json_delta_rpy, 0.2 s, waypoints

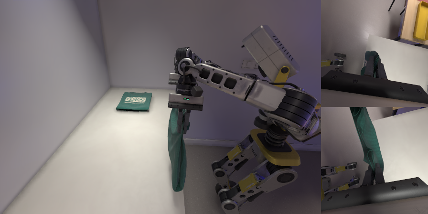R 514 97 356, 5 42 -91, 100 1 6, 7. L 508 306 356, 4 41 -91, 100 1 5, 7. Base. Camera 555 727 685, 6 -86 -50, -100 -8 2

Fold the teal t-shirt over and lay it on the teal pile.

{"right": {"position": {"x": -1.1, "y": 0.1, "z": 0.1}, "rotation": {"roll": 0.0, "pitch": 0.3, "yaw": -0.5}, "grip": 0.05}, "left": {"position": {"x": 0.5, "y": 0.4, "z": 0.6}, "rotation": {"roll": 0.1, "pitch": 0.3, "yaw": -0.5}, "grip": 0.05}, "base": {"forward": 0.2, "left": 0.0, "turn_left": 0.0}}
